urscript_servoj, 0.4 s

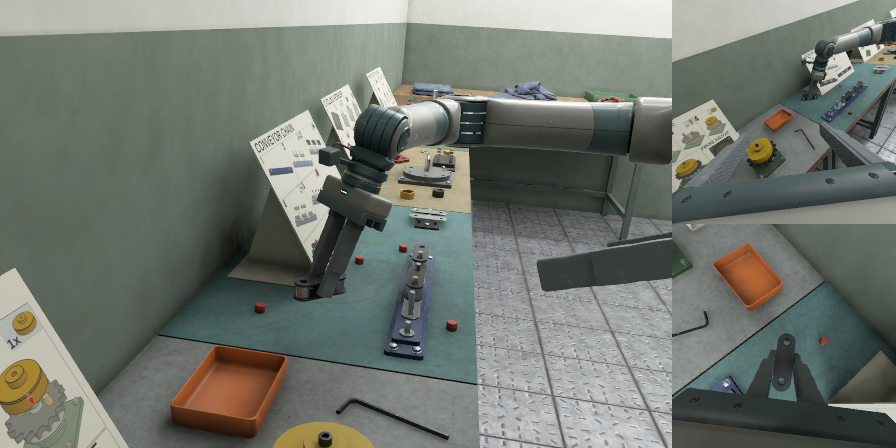R joints 87 15 -85 89 -106 75 33, 688 66 79, 28 25 -93, 68 -73 1, 30. L joints 75 127 -64 138 135 -33 139, 384 434 304, 77 -46 -44, -56 -82 -12, 128. Torso joints 658. Base. Camera 512 939 488, 17 -93 -32, -98 -19 6
servoj([1.5102, 0.2551, -1.4866, 1.5609, -1.8423, 1.3145, 0.5734]) # right
rq_move(195) # right
servoj([1.3050, 2.2159, -1.1146, 2.4144, 2.3611, -0.5723, 2.4319]) # left
rq_move(0) # left
set_torso([0.658])
set_base([0.000, 0.000, 0.0000])

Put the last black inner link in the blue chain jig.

servoj([1.5099, 0.3421, -1.4505, 1.7058, -1.7201, 1.3056, 0.2719]) # right
rq_move(212) # right
set_base([0.000, 0.000, 0.0004])
